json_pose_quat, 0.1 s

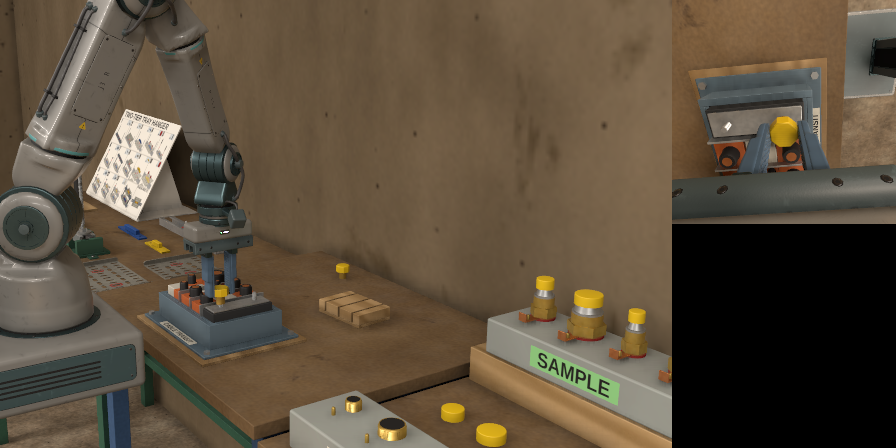R 370 28 110, -1 -1 -100, -100 -1 1, 28. Base. Camera -293 -1347 629, 53 81 -26, 84 -55 1
{"arm": {"position": [0.370, 0.028, 0.110], "rotation": [0.006, 0.712, -0.702, 0.002], "gripper": 0.028}, "base": [0.000, 0.000, 0.000]}

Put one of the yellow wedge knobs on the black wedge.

{"arm": {"position": [0.370, 0.028, 0.106], "rotation": [0.007, 0.638, -0.770, 0.002], "gripper": 0.000}}
